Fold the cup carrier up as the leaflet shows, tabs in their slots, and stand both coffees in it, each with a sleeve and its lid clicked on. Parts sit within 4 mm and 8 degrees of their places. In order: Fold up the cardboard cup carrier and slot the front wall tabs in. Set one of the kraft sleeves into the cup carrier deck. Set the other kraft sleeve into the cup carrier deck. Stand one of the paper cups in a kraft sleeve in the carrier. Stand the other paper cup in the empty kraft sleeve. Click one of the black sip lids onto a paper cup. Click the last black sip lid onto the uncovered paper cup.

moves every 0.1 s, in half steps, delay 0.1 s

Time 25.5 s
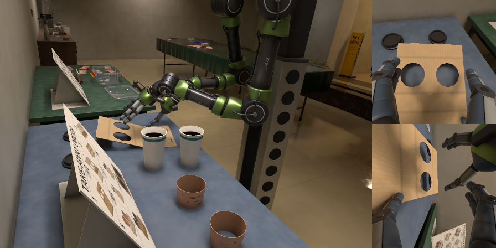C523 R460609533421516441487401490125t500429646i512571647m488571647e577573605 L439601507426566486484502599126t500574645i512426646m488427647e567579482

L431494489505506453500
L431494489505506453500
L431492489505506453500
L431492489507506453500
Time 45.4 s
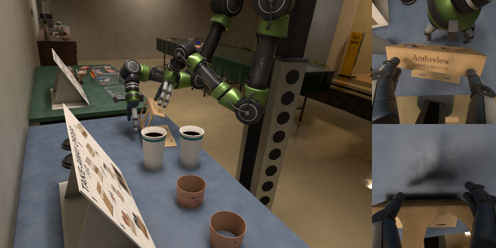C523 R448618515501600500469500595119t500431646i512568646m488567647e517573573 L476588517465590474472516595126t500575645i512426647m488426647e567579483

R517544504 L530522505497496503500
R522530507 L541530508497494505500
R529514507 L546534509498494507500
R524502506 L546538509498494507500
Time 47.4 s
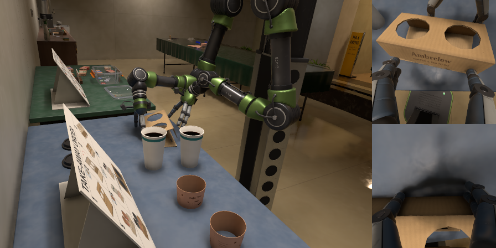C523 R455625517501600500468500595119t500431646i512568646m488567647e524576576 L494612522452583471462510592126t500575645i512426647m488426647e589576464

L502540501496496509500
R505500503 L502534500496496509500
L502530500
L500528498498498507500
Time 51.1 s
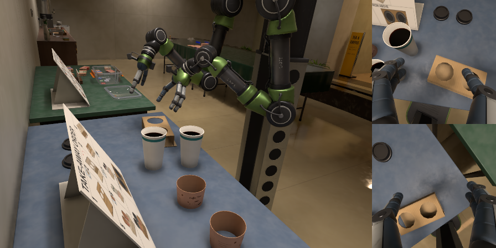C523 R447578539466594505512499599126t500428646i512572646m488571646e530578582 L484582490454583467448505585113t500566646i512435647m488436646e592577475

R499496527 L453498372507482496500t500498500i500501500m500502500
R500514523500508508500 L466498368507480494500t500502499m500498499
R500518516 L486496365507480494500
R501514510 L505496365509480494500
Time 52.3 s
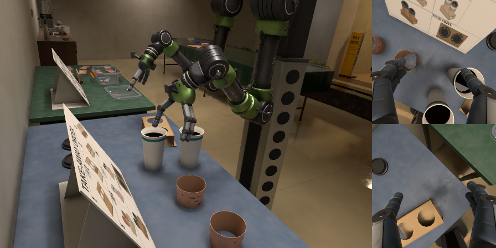C523 R446579545459591509522500598126t500428646i512572646m488571646e537579585 L494581426474591469424500565110t500564646i512437647m488437646e572580482

L571516416506480492500
L561530431505488495500
L547546449
L536560462
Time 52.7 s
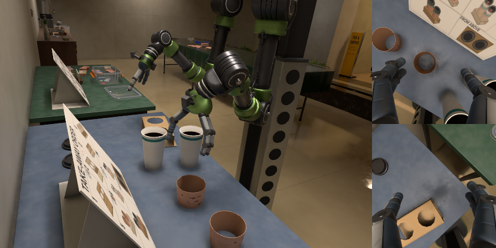C523 R446579545459591509522500598126t500428646i512572646m488571646e537579585 L506585412480594471418500558110t500564646i512437647m488437646e569580479

L525570475500498498500
L517576485
L509574494
L506564499
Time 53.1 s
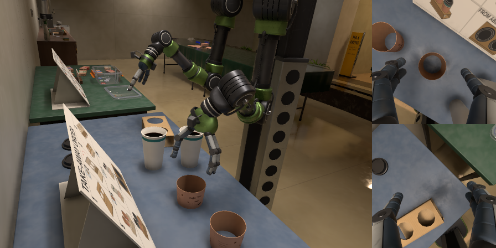C523 R446579545459591509522500598126t500428646i512572646m488571646e537579585 L510597408481594472418501557110t500564646i512437647m488437646e571580482

L502544501
L502522500
hold
hold
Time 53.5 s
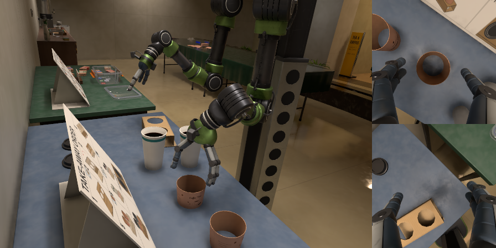C523 R446579545459591509522500598126t500428646i512572646m488571646e537579585 L510604407481594471418501557110t500564646i512437647m488437646e573579485

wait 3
L503498503
hold
L503498503
hold
hold
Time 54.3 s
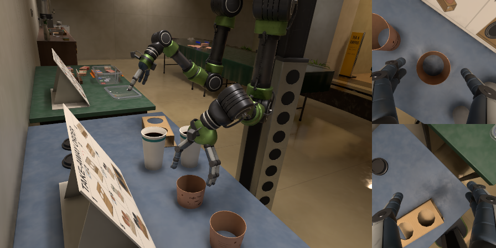C523 R446579545459591509522500598126t500428646i512572646m488571646e537579585 L510604407481594471418501557110t500564646i512437647m488437646e573579486

L502516501
L502534501
L502548501
L502552501t500496500i500503500m500505500
L502546501t500488500i500511500m500513500
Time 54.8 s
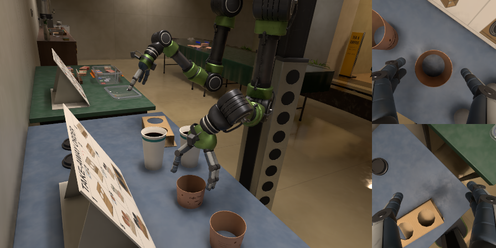C523 R446579545459591509522500598126t500428646i512572646m488571646e537579585 L510609407481594471418501557110t500564646i512437647m488437646e574579487

L502536501t500488500i500511500m500513500
L502522501t500488500i500511500m500513500
Lt500490500i500511500m500506500
Lt500495500i500509500m500506500
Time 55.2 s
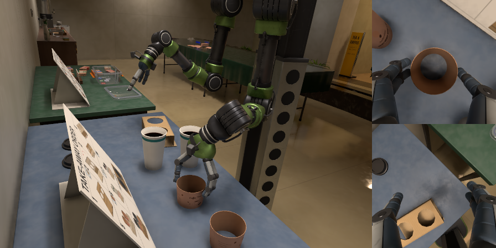C523 R446579545459591509522500598126t500428646i512572646m488571646e537579585 L510615407481594471418501557086t500552646i512448647m488450646e574579489

Lt500501500i500499500m500501501
Lt500494500i500503500m500506500
Lt500487500i500507500m500510500
Lt500482499i500512500m500513500
L500496502m500513500
L502472501t500483499i500513500m500515500
L502440501t500484499
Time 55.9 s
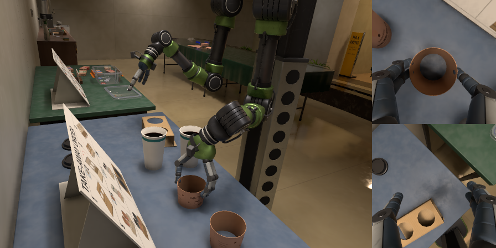C523 R446579545459591509522500598126t500428646i512572646m488571646e537579585 L510616407481594471418501557079t500547645i512452647m488452646e574579489

L502404501
L500378502
L500364502
L497360505
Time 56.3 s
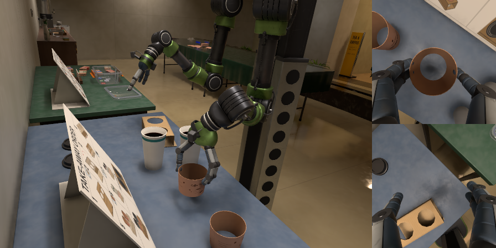C523 R446579545459591509522500598126t500428646i512572646m488571646e537579585 L510602408481594471418501557078t500547645i512453647m488452647e573579486

L488366519
L473378540
L453406566
L433434587
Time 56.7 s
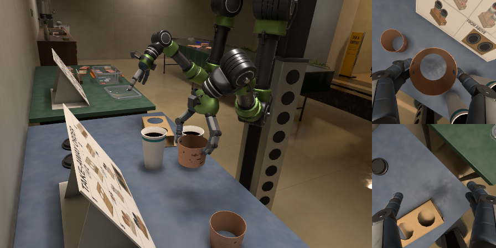C523 R446579545459591509522500598126t500428646i512572646m488571646e537579585 L508580410481594471418501557078t500547645i512453647m488452647e567579476

L423464602500498500500
L417484610
L420496615
L425498620
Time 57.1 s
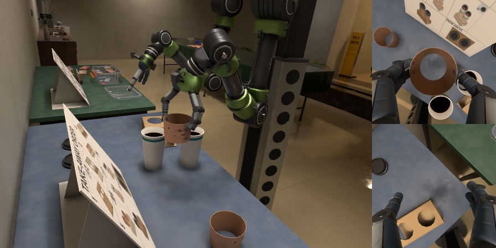C523 R446579545459591509522500598126t500428646i512572646m488571646e537579585 L496571426482594470417502556078t500547645i512453647m488452647e564579475

L435498624
L442500628501500504500
L453500634500498502500
L465500637
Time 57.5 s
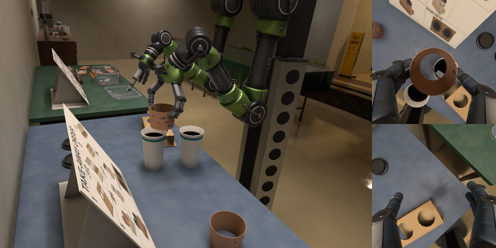C523 R446579545459591509522500598126t500428646i512572646m488571646e537579585 L483571447482594470417502556078t500547645i512453647m488452647e564579478

L477500638
L486500640
L494502640502500501500
L498504639502498501500
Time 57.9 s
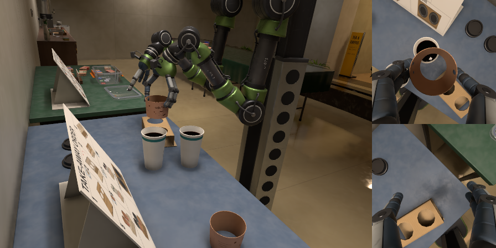C523 R446579545459591509522500598126t500428646i512572646m488571646e537579585 L478571470482594470416502555078t500547645i512453647m488452647e564579481

L502512623
L502524605
L502538580
L503550559
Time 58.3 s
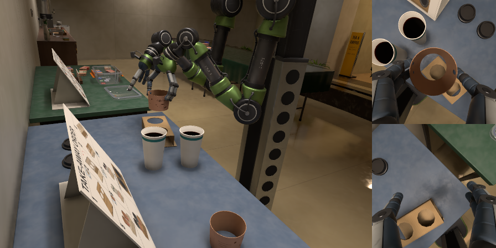C523 R446579545459591509522500598126t500428646i512572646m488571646e537579585 L478573492482594470416502554078t500547645i512453647m488452647e564579483

L502560541
L503566526
L502570516
L502570508
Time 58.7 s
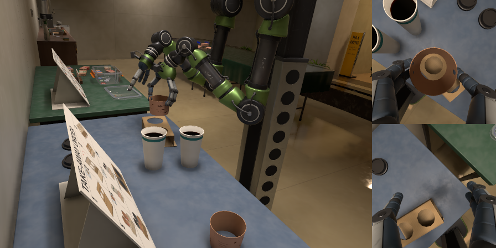C523 R446579545459591509522500598126t500428646i512572646m488571646e537579585 L477583500482594470416502554078t500547645i512453647m488452647e568580482

L503568503
L502560501
L502542500
hold
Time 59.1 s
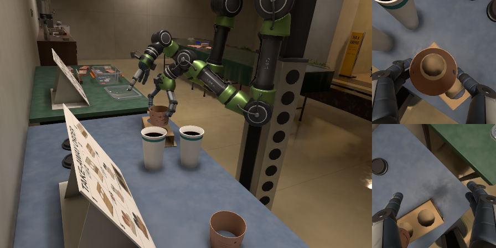C523 R446579545459591509522500598126t500428646i512572646m488571646e537579585 L477595501482594470416502554078t500547645i512453647m488452647e574579480

hold
hold
hold
L502510500
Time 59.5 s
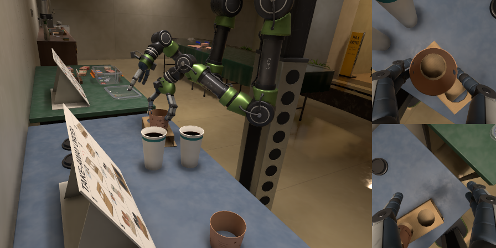C523 R446579545459591509522500598126t500428646i512572646m488571646e537579585 L477597501482594470416501554078t500547645i512453647m488452647e576579479

L502520500
L501528498
L501528498
L502520500
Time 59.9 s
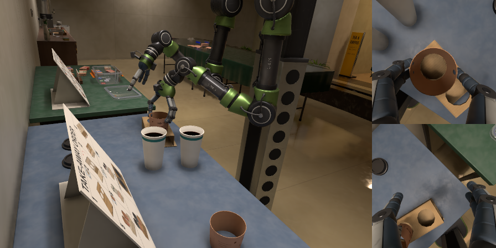C523 R446579545459591509522500598126t500428646i512572646m488571646e537579585 L477601501482594470416501554078t500547645i512453647m488452647e577579479

Lt500488500i500509500m500511500
Lt500496500i500503500m500504500
Lt500501500i500499500m500499500
Lt500502500i500498500m500498500
Lt500503500i500497500m500497500
Lt500504500i500496500m500496500
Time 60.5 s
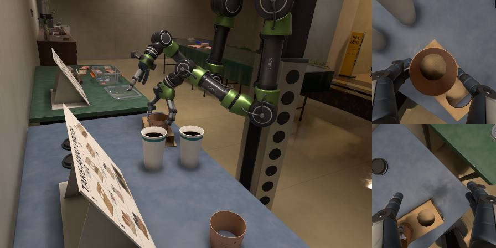C523 R446579545459591509522500598126t500428646i512572646m488571646e537579585 L477603501482594470416501554082t500550645i512451647m488450646e578579478

R502498501 Lt500510500i500490500m500491500
Lt500508500i500493500m500493500
hold
hold
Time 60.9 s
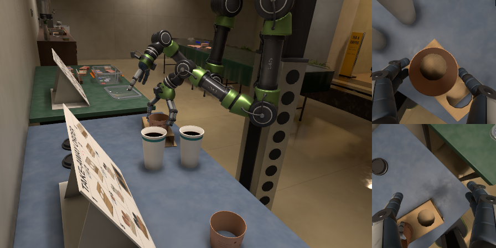C523 R446579545459591509522500598126t500428646i512572646m488571646e537579585 L477603501482594470416501554098t500558645i512443647m488443647e578579478

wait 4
L502494500
L502470500
L502440500
L500406500
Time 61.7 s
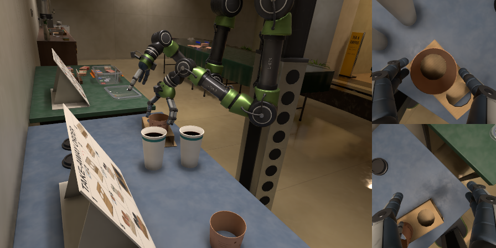C523 R446579545459591509522500598126t500428646i512572646m488571646e537579585 L477600501482594470416501554100t500559645i512442647m488442647e578579478

L500390502
L502416501
hold
hold
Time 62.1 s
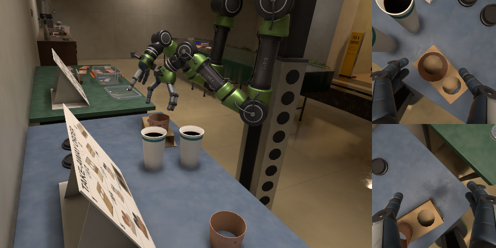C523 R446579545459591509522500598126t500428646i512572646m488571646e537579585 L477585501482594471416501554100t500559645i512442647m488442647e570580481

L502496500
hold
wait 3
B500500501
B497497510
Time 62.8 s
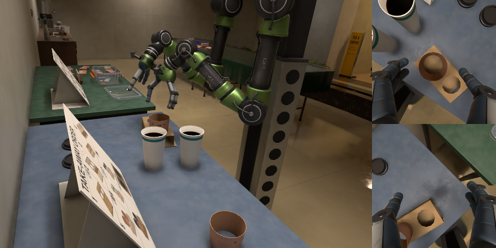C523 R446579545459591509522500598126t500428646i512572646m488571646e537579585 L477584501482594470416501554100t500559645i512442647m488442647e569580482

B492491525
B488484542
B484479555
B482477562
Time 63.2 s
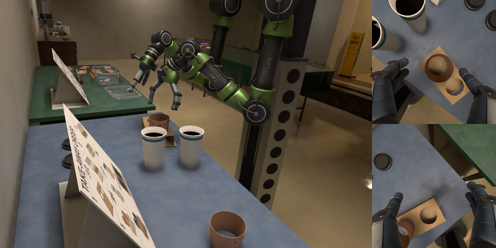C523 R448579539459591506515500599126t500428646i512572646m488571646e536579586 L482584497485594469412501548100t500559645i512442647m488442647e575580485

B482477562
B484479557
B487483547
B491489532
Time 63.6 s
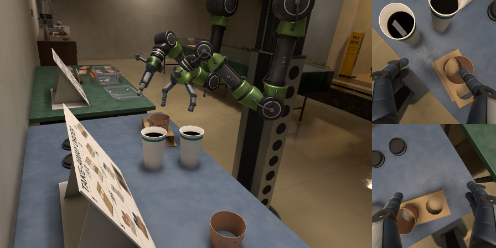C523 R456579528458591498496500600126t500428646i512572646m488571646e533579589 L497584493490594467405501531100t500559645i512442647m488442647e590580497

B496495514
hold
hold
hold
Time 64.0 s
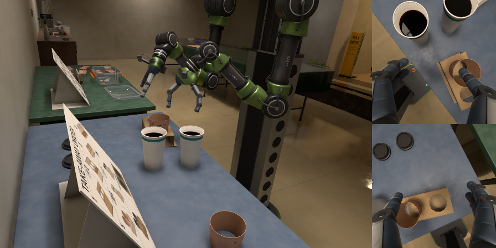C523 R458579524458591496490500600126t500428646i512572646m488571646e532579590 L501584491492594466403501525100t500559645i512442647m488442647e594580502

hold
hold
hold
hold
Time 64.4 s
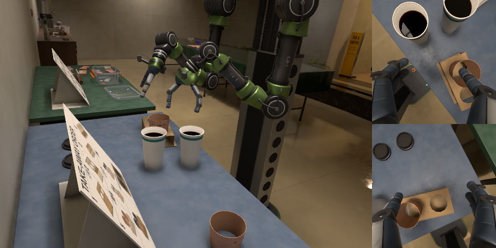C523 R458579524458591496490500600126t500428646i512572646m488571646e532579590 L501584491492594466403501525100t500559645i512442647m488442647e594580502

hold
L504476491
L507456478t500504500i500495500m500496500
L517460444t500505500m500495500
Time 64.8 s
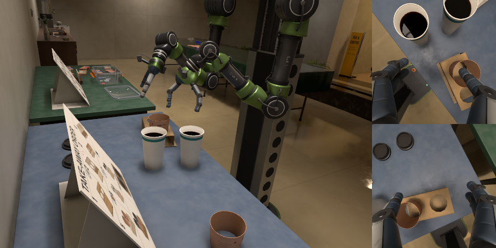C523 R458579524458591496490500600126t500428646i512572646m488571646e532579590 L502582490492594466403501525100t500559645i512442647m488442647e594580502

L524482409498502500500
L532506382496504501500
L534516374
L535520371496504501500
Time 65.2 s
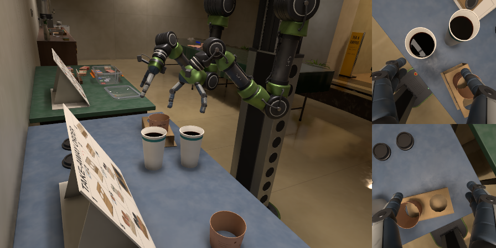C523 R458579524458591496490500600126t500428646i512572646m488571646e532579590 L505580475492594466404501527109t500564645i512438647m488438647e594580501

L535522371
L535522371496504501500
L533522372
L533522372495502503500
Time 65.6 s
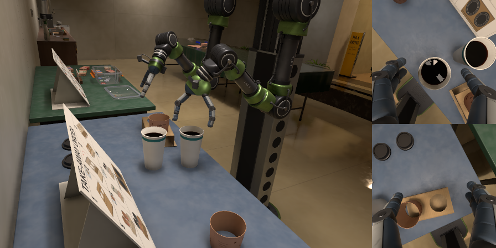C523 R458579524458591496490500600126t500428646i512572646m488571646e532579590 L511584453490593465404501529109t500564645i512438647m488438647e596580502

L533522370495502503500
L535522371496504501500
L535520371496504501500
L535522371
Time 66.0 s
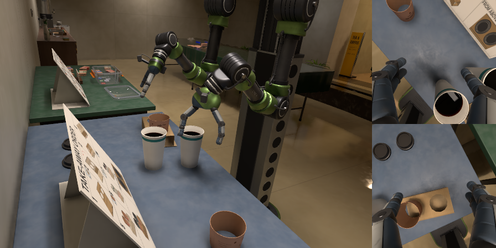C523 R458579524458591496490500600126t500428646i512572646m488571646e532579590 L516588430488592464405500531109t500564645i512438647m488438647e593579499

L533522372496502501500
L533522372496502501500
L533520372496504501500
L535520371496504501500
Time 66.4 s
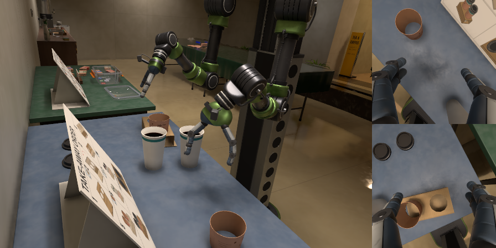C523 R458579524458591496490500600126t500428646i512572646m488571646e532579590 L522592408487592463405500533109t500564645i512438647m488438647e588579490

L535520371496502501500
L534522374496502501500
L533522378496502501500
L528522392496504501500
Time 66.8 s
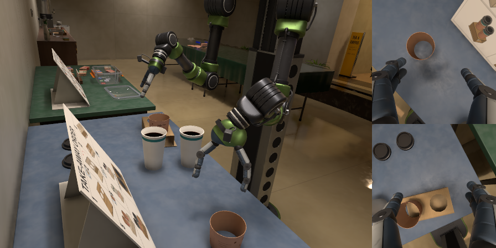C523 R458579524458591496490500600126t500428646i512572646m488571646e532579590 L528596386486591462406500535109t500564645i512438647m488438647e585576477

L524526409496502501500
L517534438
L511540464
L506532484
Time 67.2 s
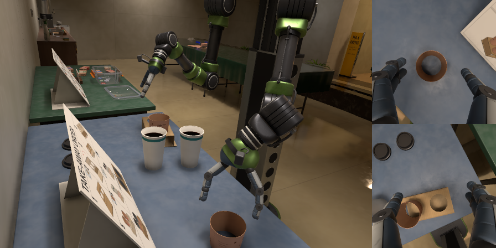C523 R458579524458591496490500600126t500428646i512572646m488571646e532579590 L531601371485591461407500536109t500564645i512438647m488438647e584572466

L503518497
hold
L500500502
hold
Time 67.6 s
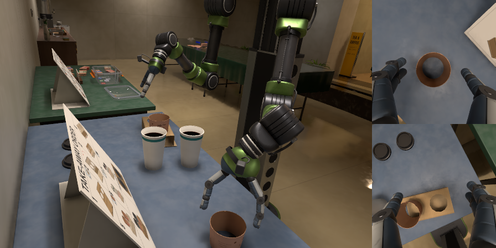C523 R458579524458591496490500600126t500428646i512572646m488571646e532579590 L532605369485590460407500536109t500564645i512438647m488438647e584572466

L500498502
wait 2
R495480512 L501514504
R483466523 L501532504
R460464545 L501544504
R439476567 L501546504t500495500i500503500m500504500
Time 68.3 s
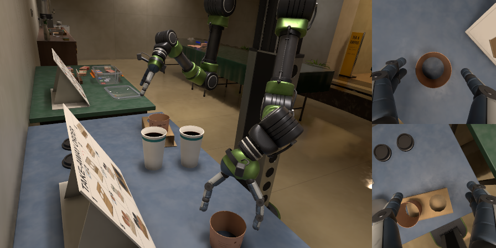C523 R457576525458591495490500600126t500428646i512572646m488571646e531579589 L532607369485590460407500536109t500564645i512438647m488438647e584572466

R424488583 L499540504t500488500i500511500m500512500
R420492591 L499534504t500488500m500512500
R418496591 L501520504t500488500i500511500m500512500
R419496589 Lt500489500i500511500m500510500
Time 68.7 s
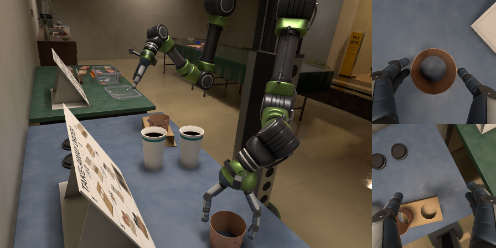C523 R445573537458591495490501600126t500428646i512572646m488571646e525578589 L532615370485591460407500536091t500555645i512446647m488447647e584572467

R429504580 Lt500495500i500504500m500505500
R441510567500502502500 L500500502t500497500i500500499m500502500
R460524547 Lt500491500i500504500m500506500
R476534529 Lt500485500i500510500m500511500
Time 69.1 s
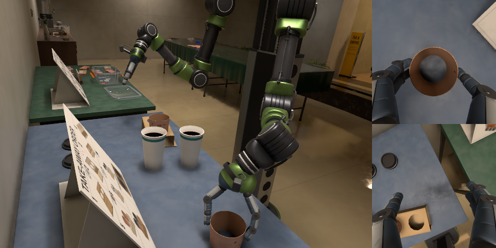C523 R433574550458591495490501600126t500428646i512572646m488571646e519577590 L532616370485590460407500536082t500550645i512451647m488451646e584572467

R491528513 Lt500484499i500512500m500513500
R497518505 L502494501t500483499i500513500m500515500
L502470501i500513500
L502440500
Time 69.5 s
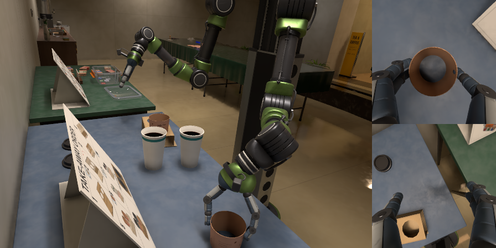C523 R429579554458591496491500600126t500428646i512572646m488571646e520577592 L532616370485590460407500536079t500547645i512451647m488451646e584572467

L500404500
L500378502
L501364504
L500360508
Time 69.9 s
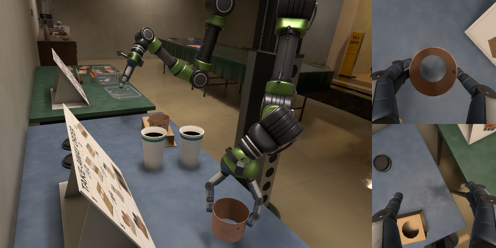C523 R429579554458591496491500600126t500428646i512572646m488571646e520577592 L532603370485590460407500536079t500547645i512452647m488452647e584572466

L494366524
L485376545
L472404577500504500500
L463434604500506500500
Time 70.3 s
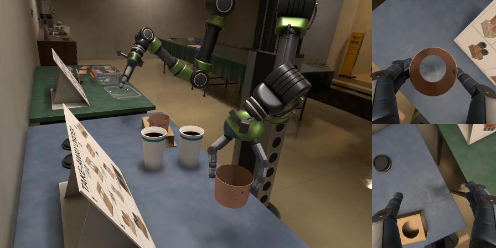C523 R429579554458591496491500600126t500428646i512572646m488571646e520577592 L531580373485590460407500535079t500547645i512452647m488452647e582569461

L455464623500506500500
L452484630500506500500
L451494632
L453498632502506500500
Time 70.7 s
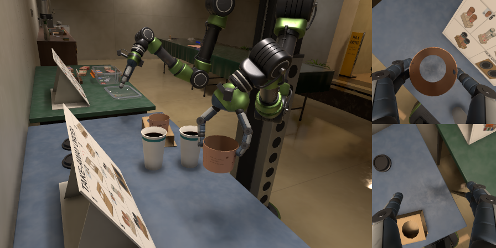C523 R429579554458591496491500600126t500428646i512572646m488571646e520577592 L523571392484590460408500538079t500547645i512452647m488452647e580572469

L451500632
L455500625502506501500
L469500590500504502500
L485498547
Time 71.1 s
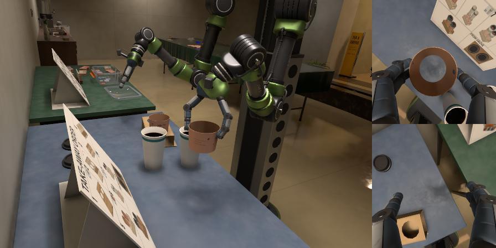C523 R429579554458591496491500600126t500428646i512572646m488571646e520577592 L515571414483590461409500541079t500547645i512452647m488452647e581576481

hold
hold
hold
hold
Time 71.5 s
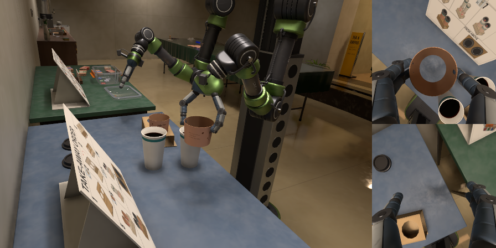C523 R429579554458591496491500600126t500428646i512572646m488571646e520577592 L513571420482590461409500542079t500547645i512452647m488452647e581577484

hold
L485498545500502500500
L469500588500504500500
L457500622
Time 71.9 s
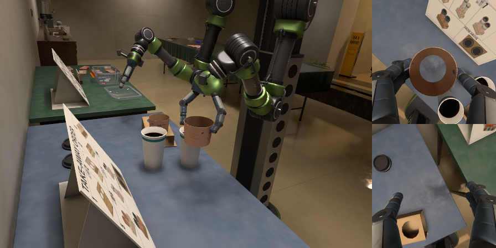C523 R429579554458591496491500600126t500428646i512572646m488571646e520577592 L512571421482590461409500542079t500547645i512452647m488452647e581577485

L453498632500504500500
L452498634500506500500
L451498632
L453500632500506500500
